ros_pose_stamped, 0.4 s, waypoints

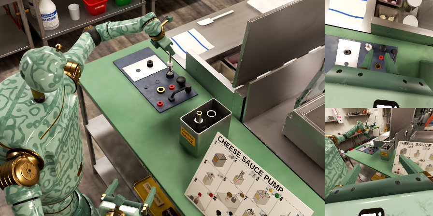R 436 -248 351, 17 97 -19, 98 -16 11, 110. L 424 594 207, 37 30 -88, 64 -77 1, 33. Base. Camera 641 -960 1450, -11 69 -72, 99 15 -1
right_pose: {position: {x: 0.4364, y: -0.2483, z: 0.3511}, orientation: {x: -0.564, y: -0.526, z: -0.509, w: 0.381}}
right_gripper: {position: 0.1100}
left_pose: {position: {x: 0.4241, y: 0.5939, z: 0.2073}, orientation: {x: -0.911, y: -0.333, z: -0.232, w: 0.079}}
left_gripper: {position: 0.0327}
base: {forward: 0.0000, left: 0.0000, turn_left: 0.000}

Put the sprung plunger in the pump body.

right_pose: {position: {x: 0.4359, y: -0.2487, z: 0.3509}, orientation: {x: -0.564, y: -0.526, z: -0.509, w: 0.381}}
left_pose: {position: {x: 0.4037, y: 0.6233, z: 0.2000}, orientation: {x: -0.896, y: -0.370, z: -0.225, w: 0.097}}
base: {forward: -0.0001, left: -0.0001, turn_left: 0.000}
